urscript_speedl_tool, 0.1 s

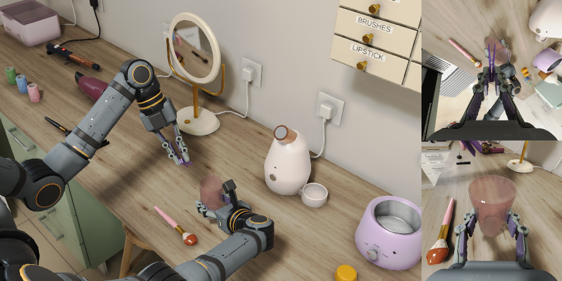R -4 858 843, -46 37 81, 87 0 50, 56. L -80 712 855, 40 89 -21, 91 -37 17, 9. Camera 902, 0 61 79, 100 1 0

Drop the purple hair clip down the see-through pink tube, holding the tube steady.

speedl(in_tool([0.000, 0.000, 0.000, 0.00, 0.00, 0.00]), a=5) # right
rq_move(138) # right
speedl(in_tool([-0.065, 0.086, 0.032, 0.03, -0.32, -0.58]), a=5) # left
rq_move(255) # left
